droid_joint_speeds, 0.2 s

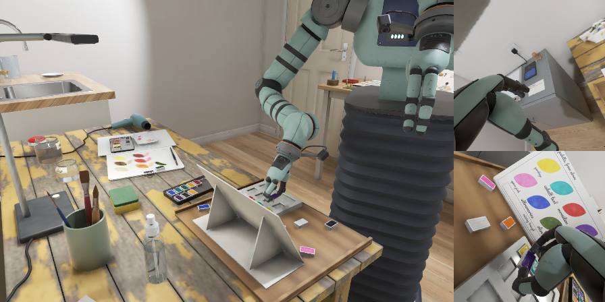R joints 9 37 -38 105 20 -83 86, 403 -258 795, 1 -11 -99, 97 -24 3, 15, tips 14 20 90, 14 58 91, 5 37 53. L joints 68 16 -41 82 65 -116 93, 566 -3 1090, 0 0 -100, -100 0 0, 81, tips 13 10 103, 18 -89 104, 3 -89 105. Torso joints 341. Base. Camera 1067 -34 1209, -81 -44 -37, -48 88 -1

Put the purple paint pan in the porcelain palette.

[-0.21, 0.35, 0.22, 0.00, -0.03, 0.14, 0.14, 1.00, 0.000, 0.000, 0.000, 0.000, 0.000, 0.000, 0.000, 0.000, 0.000, 0.00, 0.00, 0.00, 0.00, 0.00, 0.00, 0.00, 0.00, 0.000, 0.000, 0.000, 0.000, 0.000, 0.000, 0.000, 0.000, 0.000, -0.002, 0.000, 0.000, 0.00]
